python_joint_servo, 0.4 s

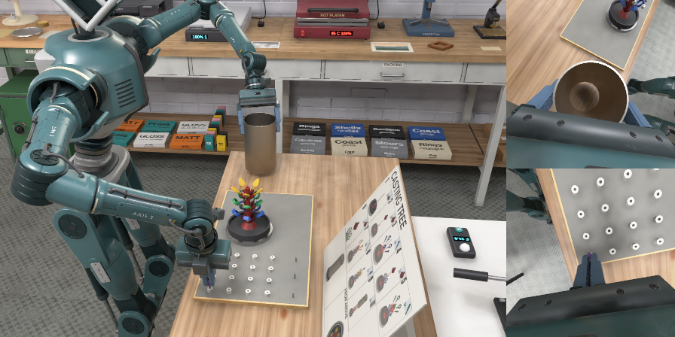R joints 98 77 -123 97 101 -61 -76, 402 -411 50, 0 20 -98, 100 0 0, 4. L joints 113 52 -130 111 -62 35 -37, 455 147 148, 14 -54 -83, -96 -26 0, 99. Torso joints 484. Base. Camera 631 -1254 866, -12 85 -52, 99 13 -2
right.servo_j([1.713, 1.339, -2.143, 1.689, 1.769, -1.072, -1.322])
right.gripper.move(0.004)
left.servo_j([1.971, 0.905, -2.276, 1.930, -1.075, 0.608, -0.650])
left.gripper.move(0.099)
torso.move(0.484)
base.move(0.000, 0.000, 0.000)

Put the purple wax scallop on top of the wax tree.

right.servo_j([1.782, 1.384, -2.091, 1.762, 1.750, -1.163, -1.144])
right.gripper.move(0.000)
left.servo_j([1.977, 0.909, -2.276, 1.935, -1.075, 0.612, -0.648])
left.gripper.move(0.086)
